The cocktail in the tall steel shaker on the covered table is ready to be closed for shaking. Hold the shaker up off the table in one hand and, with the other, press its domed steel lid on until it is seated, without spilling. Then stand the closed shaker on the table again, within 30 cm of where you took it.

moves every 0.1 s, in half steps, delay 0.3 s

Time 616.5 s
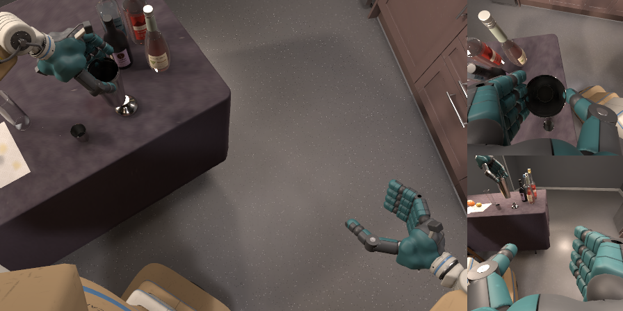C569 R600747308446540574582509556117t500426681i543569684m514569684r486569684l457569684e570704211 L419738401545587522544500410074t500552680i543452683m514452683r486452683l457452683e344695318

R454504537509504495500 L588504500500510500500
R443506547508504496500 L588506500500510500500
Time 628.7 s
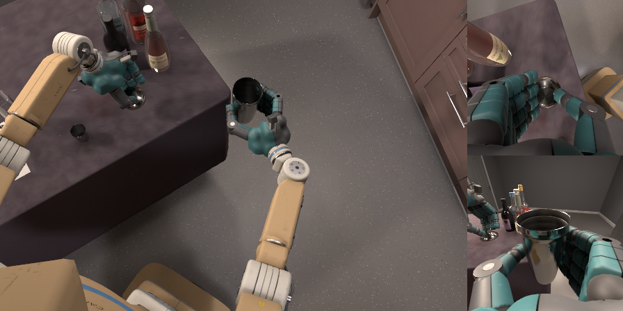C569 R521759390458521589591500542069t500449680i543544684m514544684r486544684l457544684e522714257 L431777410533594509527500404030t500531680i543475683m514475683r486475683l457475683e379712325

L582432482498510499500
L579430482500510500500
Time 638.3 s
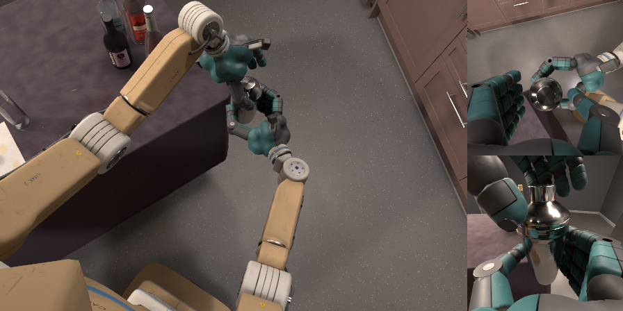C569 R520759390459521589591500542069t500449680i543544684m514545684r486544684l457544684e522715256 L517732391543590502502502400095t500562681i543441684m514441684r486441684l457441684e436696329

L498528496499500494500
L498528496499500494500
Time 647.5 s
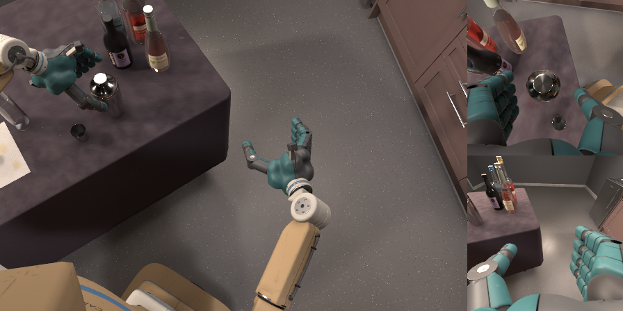C569 R538758360477545586597500526119t500426681i543571684m514571684r486571684l457571684e517734228 L406758403546587520539500408124t500576680i543426684m514426684r486426684l457426684e344701313

L456430479
L462440481
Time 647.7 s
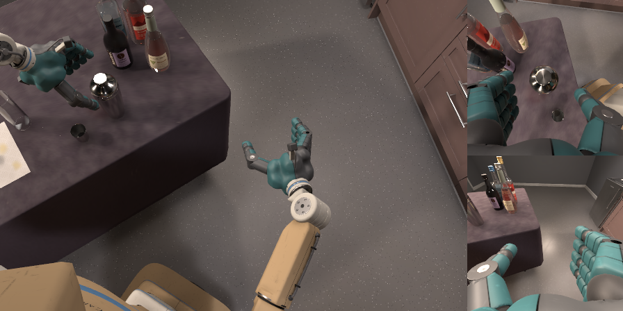C569 R538758360477545586597500526119t500426681i543571684m514571684r486571684l457571684e517734228 L402751401546587520539501408124t500576680i543426684m514426684r486426684l457426684e338695312

L469454484
L479464489
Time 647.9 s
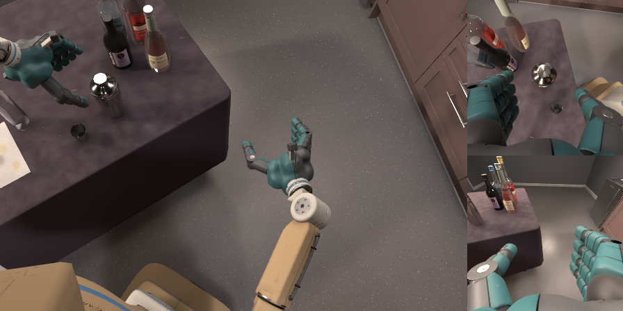C569 R538758360477545586597500526119t500426681i543571684m514571684r486571684l457571684e517734228 L396743399546587520539501408125t500577680i543426684m514426684r486426684l457426684e331686311

L487478490
L495488494
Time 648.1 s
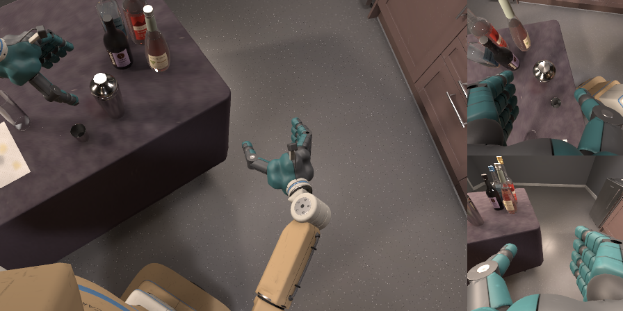C569 R538758360477545586597500526119t500426681i543571684m514571684r486571684l457571684e517734228 L393738397546587520539501408125t500577680i543426684m514426684r486426684l457426684e326676310

hold
hold
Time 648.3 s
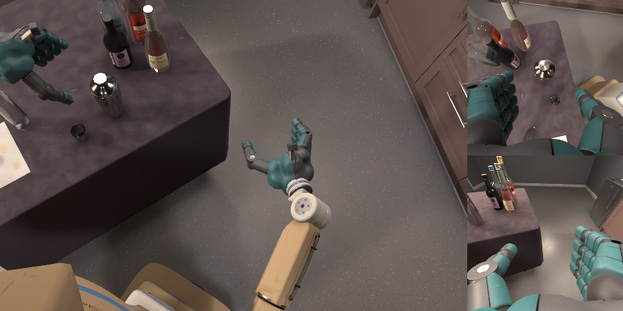C569 R538758360477545586597500526119t500426681i543571684m514571684r486571684l457571684e517734228 L391735397546587520539500408125t500577680i543426684m514426684r486426684l457426684e324670309

hold
hold
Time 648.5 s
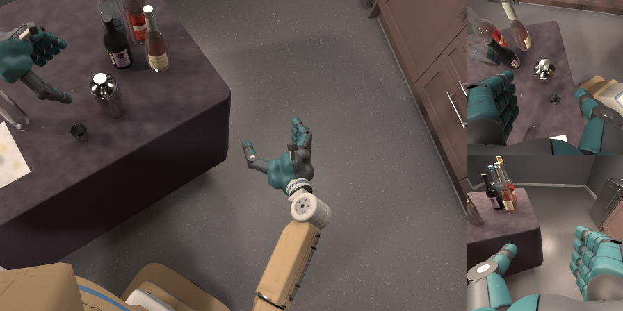C569 R538758360477545586597500526119t500426681i543571684m514571684r486571684l457571684e517734228 L390734397546587520539500408125t500577680i543426684m514426684r486426684l457426684e323669309

hold
hold
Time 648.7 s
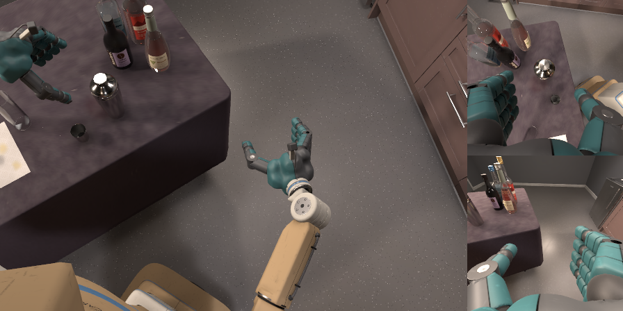C569 R538758360477545586597500526119t500426681i543571684m514571684r486571684l457571684e517734228 L390734397546587520539500408125t500577680i543426684m514426684r486426684l457426684e323669309

hold
hold
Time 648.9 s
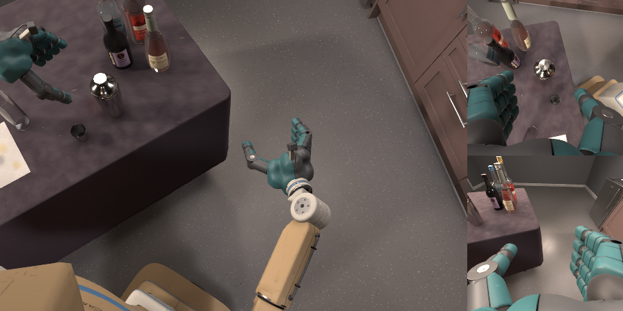C569 R538758360477545586597500526119t500426681i543571684m514571684r486571684l457571684e517734228 L390734397546587520539500408125t500577680i543426684m514426684r486426684l457426684e323669309

hold
hold
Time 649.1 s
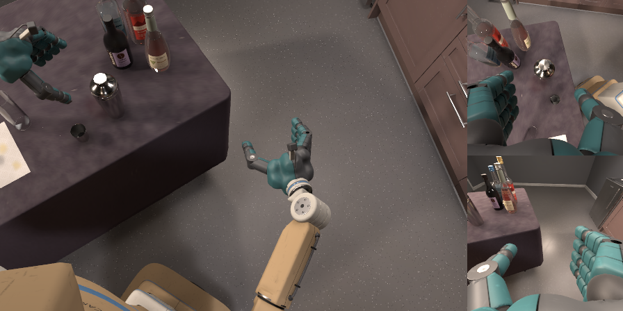C569 R538758360477545586597500526119t500426681i543571684m514571684r486571684l457571684e517734228 L390734397546587520539500408125t500577680i543426684m514426684r486426684l457426684e323669309

hold
hold
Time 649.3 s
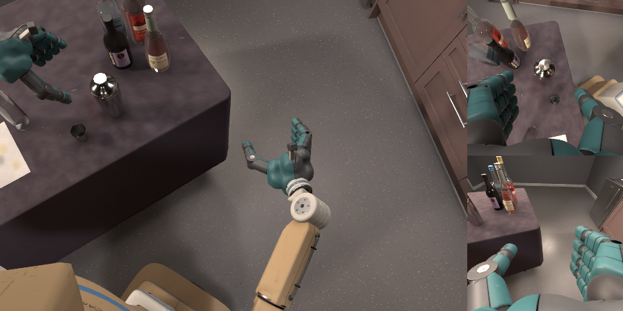C569 R538758360477545586597500526119t500426681i543571684m514571684r486571684l457571684e517734228 L390734397546587520539500408125t500577680i543426684m514426684r486426684l457426684e323669309

done
